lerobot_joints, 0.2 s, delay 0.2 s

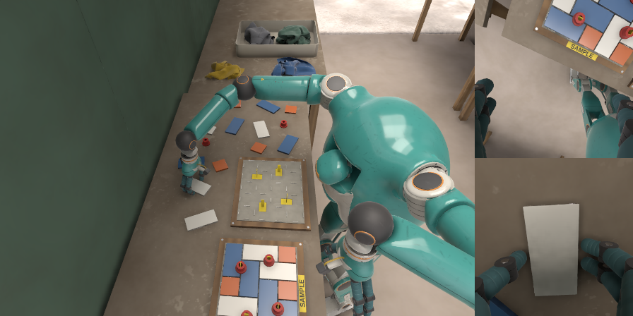R joints 86 53 -81 70 93 -76 -10, 572 -263 16, 0 1 -100, 73 69 1, 60, tips 0 -39 146, 12 38 147, -12 38 147. L joints 83 101 -43 121 -62 105 -43, 321 346 285, 0 0 -100, 0 -100 0, 126, tips 0 75 145, 12 -74 147, -12 -74 147. Torso joints 475. Base. Camera 598 570 995, -16 -67 -72, -96 29 -5
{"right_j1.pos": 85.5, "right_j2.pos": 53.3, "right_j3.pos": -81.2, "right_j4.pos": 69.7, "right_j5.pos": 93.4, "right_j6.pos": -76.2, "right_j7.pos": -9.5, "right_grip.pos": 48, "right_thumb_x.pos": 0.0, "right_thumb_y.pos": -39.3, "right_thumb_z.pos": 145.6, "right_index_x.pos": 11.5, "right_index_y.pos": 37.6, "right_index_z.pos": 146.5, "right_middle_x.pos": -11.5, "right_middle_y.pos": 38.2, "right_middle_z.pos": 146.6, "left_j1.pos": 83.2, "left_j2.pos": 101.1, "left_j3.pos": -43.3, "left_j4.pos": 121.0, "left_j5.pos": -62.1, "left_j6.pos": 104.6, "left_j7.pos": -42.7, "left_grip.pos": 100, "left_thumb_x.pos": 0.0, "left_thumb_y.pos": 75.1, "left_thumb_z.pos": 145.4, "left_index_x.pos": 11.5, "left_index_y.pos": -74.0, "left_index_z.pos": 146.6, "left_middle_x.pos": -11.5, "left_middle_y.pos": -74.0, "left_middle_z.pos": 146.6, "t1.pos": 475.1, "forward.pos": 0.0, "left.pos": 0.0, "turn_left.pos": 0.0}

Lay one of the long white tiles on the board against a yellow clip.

{"right_j1.pos": 85.4, "right_j2.pos": 53.3, "right_j3.pos": -81.2, "right_j4.pos": 69.6, "right_j5.pos": 93.4, "right_j6.pos": -76.1, "right_j7.pos": -9.6, "right_grip.pos": 29, "right_thumb_x.pos": 0.0, "right_thumb_y.pos": -29.3, "right_thumb_z.pos": 144.3, "right_index_x.pos": 11.5, "right_index_y.pos": 28.4, "right_index_z.pos": 145.6, "right_middle_x.pos": -11.5, "right_middle_y.pos": 29.3, "right_middle_z.pos": 145.7, "left_j1.pos": 83.3, "left_j2.pos": 101.1, "left_j3.pos": -43.2, "left_j4.pos": 120.9, "left_j5.pos": -62.1, "left_j6.pos": 104.7, "left_j7.pos": -42.6, "left_grip.pos": 100, "left_thumb_x.pos": 0.0, "left_thumb_y.pos": 75.1, "left_thumb_z.pos": 145.4, "left_index_x.pos": 11.5, "left_index_y.pos": -74.0, "left_index_z.pos": 146.6, "left_middle_x.pos": -11.5, "left_middle_y.pos": -74.0, "left_middle_z.pos": 146.6, "t1.pos": 474.9, "forward.pos": -0.2, "left.pos": -0.1, "turn_left.pos": 0.0}
